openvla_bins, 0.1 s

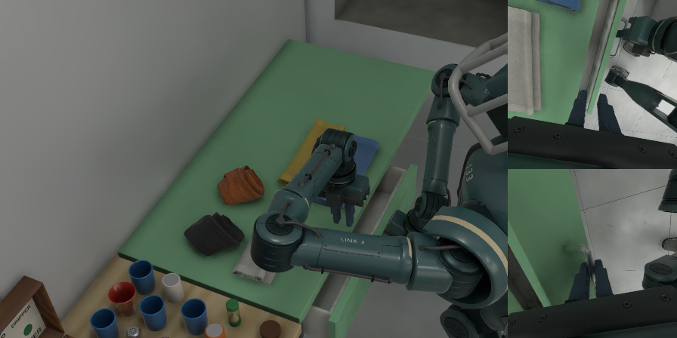R 338 202 1912, -27 56 79, 85 52 -8, 10. L 194 107 1712, 13 74 66, 89 21 -41, 18. Base. Camera 2174, -8 -72 -68

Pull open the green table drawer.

135 130 125 125 131 125 1 128 128 128 128 128 128 44 128 128 128
